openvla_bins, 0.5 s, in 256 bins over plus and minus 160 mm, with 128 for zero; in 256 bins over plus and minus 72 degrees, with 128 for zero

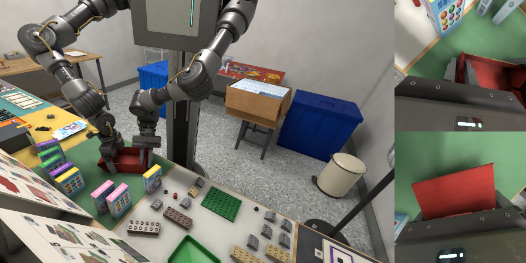R -339 129 782, 6 82 57, -2 -57 82, 108. L -215 138 757, -5 100 -2, -100 -5 -8, 20. Base. Camera 592, 8 -82 -57

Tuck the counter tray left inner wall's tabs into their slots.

128 128 128 128 128 128 239 129 128 126 123 127 128 45 128 128 128
